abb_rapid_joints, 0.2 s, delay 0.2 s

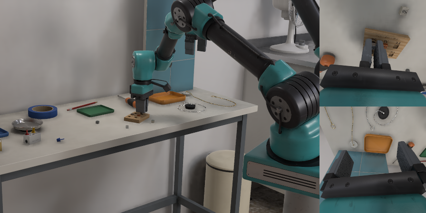R joints -1 31 96 -24 56 15, 636 -337 242, 0 0 -100, 0 100 0, 94. L joints -24 67 76 -25 48 50, 707 -48 37, -1 0 -100, -14 99 0, 9. Camera -406 1624 622, 50 -82 -27, -85 -53 4
T_ROB_R: MoveAbsJ [-0.6,31.1,95.8,-24.4,55.9,14.9], vmax, fine, tool0;
T_ROB_R: g_MoveTo 94.0;
T_ROB_L: MoveAbsJ [-23.9,67.1,76.4,-24.7,48.0,50.5], vmax, fine, tool0;
T_ROB_L: g_MoveTo 8.9;

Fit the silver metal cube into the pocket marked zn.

T_ROB_L: MoveAbsJ [-23.1,68.8,70.2,-23.4,52.0,47.5], vmax, fine, tool0;
T_ROB_L: g_MoveTo 0.0;
